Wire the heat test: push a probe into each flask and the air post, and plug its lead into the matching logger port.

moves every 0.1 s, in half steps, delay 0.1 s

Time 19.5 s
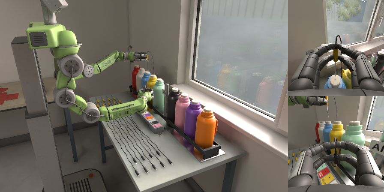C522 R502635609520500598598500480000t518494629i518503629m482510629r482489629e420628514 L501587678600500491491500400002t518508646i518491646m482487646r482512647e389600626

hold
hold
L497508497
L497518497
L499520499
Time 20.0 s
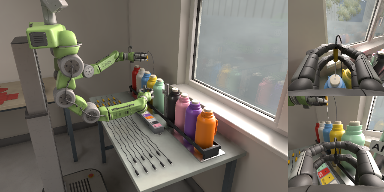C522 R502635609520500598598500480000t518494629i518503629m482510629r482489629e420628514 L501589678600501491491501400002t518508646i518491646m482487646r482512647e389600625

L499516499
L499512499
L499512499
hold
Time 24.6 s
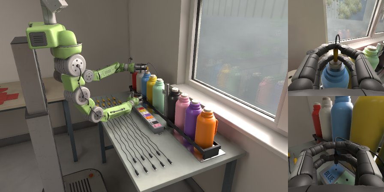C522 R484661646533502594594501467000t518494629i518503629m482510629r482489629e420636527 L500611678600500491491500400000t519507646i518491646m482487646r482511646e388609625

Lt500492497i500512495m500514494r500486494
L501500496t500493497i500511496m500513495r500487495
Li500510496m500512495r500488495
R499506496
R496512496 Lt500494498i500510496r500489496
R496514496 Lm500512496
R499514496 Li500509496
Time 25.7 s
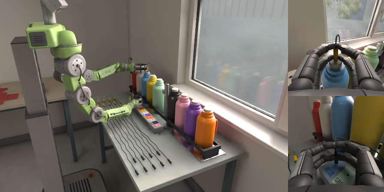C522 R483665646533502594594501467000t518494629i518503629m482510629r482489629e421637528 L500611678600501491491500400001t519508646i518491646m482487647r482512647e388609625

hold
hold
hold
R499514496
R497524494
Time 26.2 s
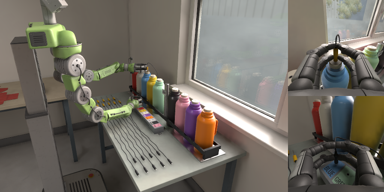C522 R483666646533502594594501467000t518494629i518503629m482510629r482489629e421637528 L500611678600501491491500400001t519508646i518491646m482487647r482512647e388609625

R496530493
R496534490e506492509
R496530490e504494504
hold
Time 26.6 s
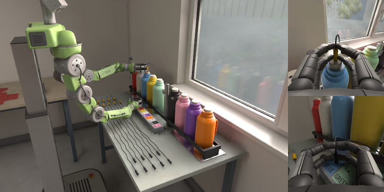C522 R483668646533501595595501467000t518494629i518503629m482510629r482490629e422636529 L500611678600501491491500400001t519507646i518491646m482487647r482511647e388609625

R496524490
hold
hold
R497516491
R499506493
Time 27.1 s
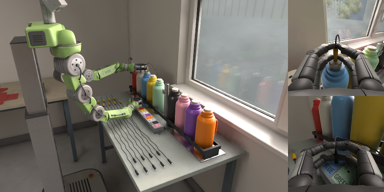C522 R483669646533501594594501467000t518494629i518503629m482510629r482490629e422636530 L500611678600501491491500400001t519507646i518491646m482487647r482511647e388608625

R499502496
R499500496
R499500496
hold
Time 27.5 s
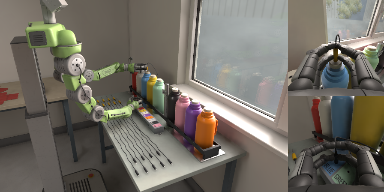C522 R483668646533502594594501467000t518494629i518503629m482510629r482489629e422636529 L500611678600501491491500400001t519507646i518491646m482487647r482512647e388608625

hold
Rt500517486i500474477m500472478r500527479 Lt500495498i500508497m500510496r500491496
Rt500506494i500488490m500485490r500516490 Lt500501499i500501499m500504498r500497498
Rt500493501i500507499m500501499r500499499 Lt500508500i500494500m500497499r500504499
Rt500488502i500514501m500508501r500493501 Lt500510500i500491500m500495499r500506500
Rt500488503i500517502m500509501r500492501 Lt500510501i500491501m500495500r500507501
Ri500512502m500508501r500493501 Lt500505501i500494501r500504501
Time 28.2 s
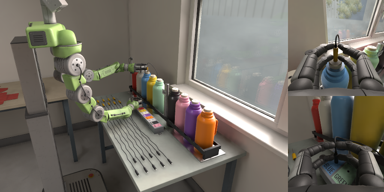C522 R483668646533502594594501467004t518488629i518508628m482512629r482487629e422636529 L501611678600501491491500400011t519514646i518487646m482484646r482514646e388608625

Rt500498500i500504501m500503501r500497501 Lt500501500i500498500
R499494499
R496490490m500499500r500501500 L487496498
R491482473t500501500i500499500 L470494501
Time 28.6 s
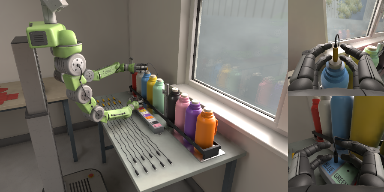C522 R483669646533502594594501467021t518481631i518519630m482519631r482481631e421636529 L501611678600501491491500400021t519518647i518481646m482481647r482518647e388608625

R490478449497500500500m500499500 L449492499500502500500
R494478431493498498500 L432490496500508500500
R506484417487494498500 L420490489501514501500
R520498406482492498500 L414496483503522503500
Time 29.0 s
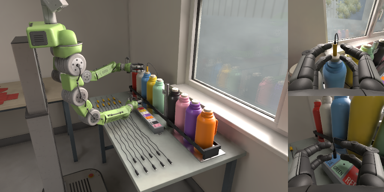C522 R482665636532505595595500468020t518482631i518518630m482518631r482482631e416637519 L491610678599501489489500401021t519518646i518482646m482481647r482518647e383609622

R530510402476490498500 L424514476507526507500
R533514402475490500500 L444538471512526516500
R533514402473490501500 L462556467519524523500
R532514400472490499500 L475564466522520526500
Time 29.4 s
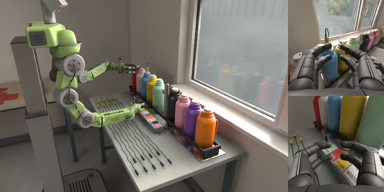C522 R487666616526520594597494475019t518482631i518518630m482518631r482482631e411635511 L475614673596508473473504404021t519518646i518481646m482481647r482518647e378609622

R532514400473490498500 L485566464522518526500
R533512402475490500500 L489566466521518527500
R533512402475490500500e518500499 L492568469521516527500e506496503
R533512402473490498500 L491568470522514526500e506504492
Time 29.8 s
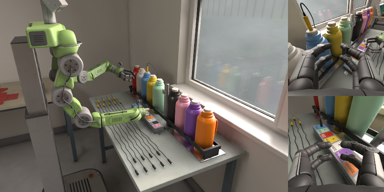C522 R494670594519538590598489483019t518482631i518518630m482518631r482482631e411632509 L471629665588531464458512410021t519518646i518481646m482481647r482518647e378610621

R531512403473488498500 L489564472524514527500e506506492
R531510403473488498500 L488560476524516527500e509502494
R531510403472488499500 L486558483522516526500e510502496
R531512403472488499500 L483556488522514526500
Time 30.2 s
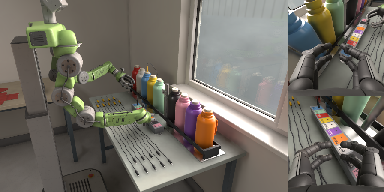C522 R501673573513555583599486493019t518482631i518518630m482518631r482482631e417631508 L469644660575554462446517418021t519518646i518481646m482481647r482518647e379610619

R533510404470488498500 L483550494524514527500
R531510403468488498500 L479546498524514527500
R531508403468488498500 L476542504522514526500
R533506404468486498500 L474540508522514526500
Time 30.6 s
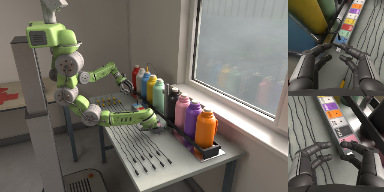C522 R508676551508572569599485504019t518482631i518518630m482518631r482482631e426628507 L465656659558573465434518427021t519518646i518481646m482481647r482518647e381611619

R533506404466484499500 L471538514522514526500
R531506406465484498500e553488488 L470534518524514527500e508498503
R531506406465486498500 L468532522524514527500
R531506406465486498500 L467528526522516526500
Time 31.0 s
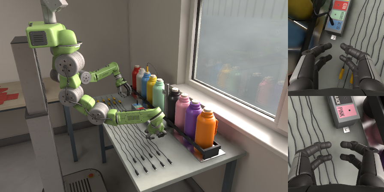C522 R515679530503586550597486518019t518482631i518518630m482518631r482482631e436625504 L459665662539588473423515438021t519518646i518481646m482481647r482518647e384610620

R531504406462484498500 L467526529524516524500
R531506406462484498500 L464528529522514526500
R533504407463484497500 L464528529522514526500
R531506409465484498500 L466528528522514526500
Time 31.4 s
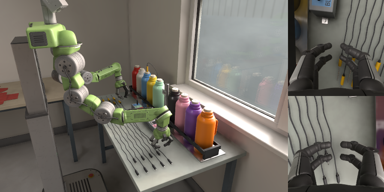C522 R521681508500597526595492530019t518482631i518518630m482518631r482482631e445622502 L451672668519597485414509449021t519518646i518481646m482481647r482518647e387611621

R527506418468486498500 L470524524521512522500
R521504438473490498500 L476516518517508517500
R512502463484492498500 L483510511511506512500
R507498487493496498500
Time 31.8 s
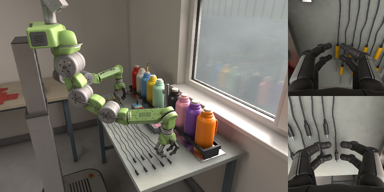C522 R527682490500600503592499540019t518482631i518518630m482518631r482482631e451620500 L444677674502600498409501457021t519518646i518481646m482481647r482518647e388613620

R501498499
hold
hold
hold
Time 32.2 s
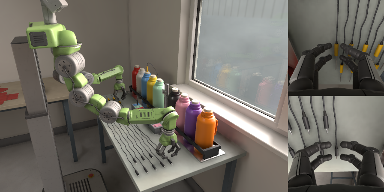C522 R528682488500600500591500541019t518482631i518518630m482518631r482482631e452620500 L443678674499600501409500459021t519518646i518481646m482481647r482518647e388613620

R499498501
R497498503 L499502501
hold
hold
hold
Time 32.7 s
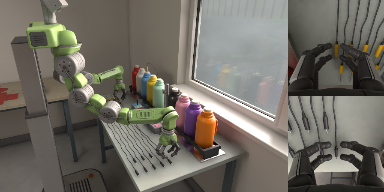C522 R528682488500600500591500541019t518482631i518518630m482518631r482482631e452620500 L443678674499600500409500459021t519518646i518481646m482481647r482518647e388613620

R499512501500498500500 L497510500
R500524503 L496522499499500499500
R500526503 L497526497
R500522500 L499524499
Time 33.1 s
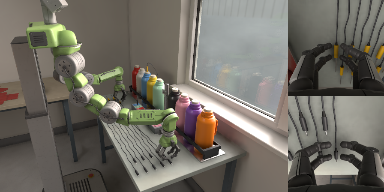C522 R528686488500600500591500542019t518482631i518518630m482518631r482482631e452620500 L443682674500600500409500459021t519518646i518481646m482481647r482518647e388614620

R497520500 L497520500
R497516500 L497516500
L497508500
L499502499
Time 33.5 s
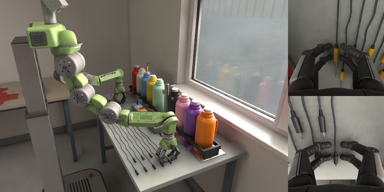C522 R528690489500600500591500542019t518483630i518518630m482517630r482482630e452621500 L443685674500600500409500459021t519518646i518481646m482481647r482518647e388616620

hold
Lm500501500
Rt500502500i500498500m500497500r500503500 Lt500498500i500502500m500503500r500497500
Rt500504500i500495500m500495500r500505500 Lt500495500i500504500m500505500r500495500
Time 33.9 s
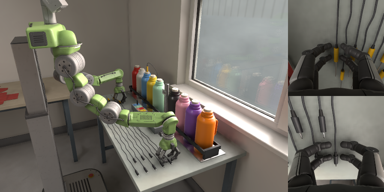C522 R528690488500600500591500542019t518483630i518518630m482518630r482482630e452621500 L443686674500600500409500459021t519518646i518481646m482482647r482518647e388616620

Lm500505500
Rt500503500i500495500m500495500r500505500 Lt500495500i500504500m500505500r500495500
Rt500503500i500495500m500495500r500505500 Lt500495500i500504500m500505500r500495500
Rm500500501r500500501 Lt500495500i500504500m500501500r500499500
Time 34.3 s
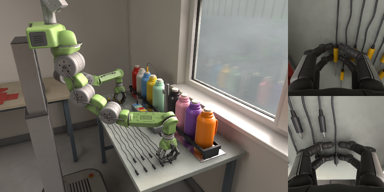C522 R528690488500600500591500542010t518487630i518513630m482513630r482487630e452621500 L443685674500600500409500459011t519512646i518486646m482486647r482514647e388616620

Rt500503500i500495500m500501500r500499500 Lt500495500i500504500
Rt500504500i500495500 Lt500495500i500504500m500500499
Ri500495500 Lt499500500i500504501
Rt500504500i500495500 Lt500497498i500504498m500506498r500494498
